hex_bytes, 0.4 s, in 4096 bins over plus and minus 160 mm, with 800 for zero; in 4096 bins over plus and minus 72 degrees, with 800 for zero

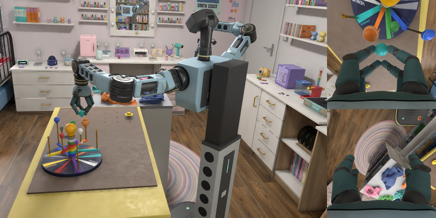R 289 394 2040, 0 100 0, -67 0 -74, 112, tips 19 -66 131, 19 66 131, -19 66 131, -19 -66 131. L -360 549 1357, -1 100 1, -99 -1 11, 21, tips 19 19 131, 19 -19 131, -19 -8 127, -19 7 128. Base. Camera 766, 2 36 93, 100 -5 0

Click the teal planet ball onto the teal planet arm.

8047FE8008008008000008008008008008008008008008008008008009CA48789A7F47F986DF1B80080080080080080C800800800800800800800800800
